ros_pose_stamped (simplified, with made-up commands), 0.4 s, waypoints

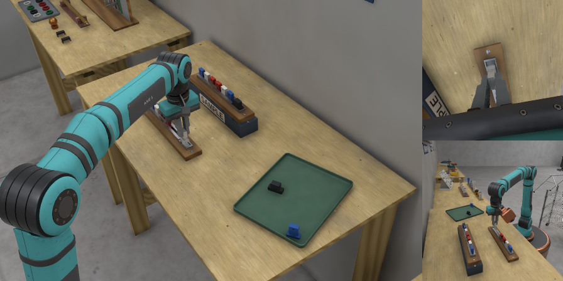R 709 218 954, 0 0 -100, -96 29 0, 11. Base. Camera -1 -618 1827, 54 54 -64, 66 -75 -8
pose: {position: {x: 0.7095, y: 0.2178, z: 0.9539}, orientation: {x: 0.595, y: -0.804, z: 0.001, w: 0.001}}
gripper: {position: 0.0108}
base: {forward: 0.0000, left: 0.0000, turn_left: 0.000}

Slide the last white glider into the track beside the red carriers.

pose: {position: {x: 0.7100, y: 0.2180, z: 0.9362}, orientation: {x: 0.595, y: -0.803, z: 0.001, w: -0.001}}
gripper: {position: 0.0000}
base: {forward: 0.0000, left: 0.0001, turn_left: 0.000}
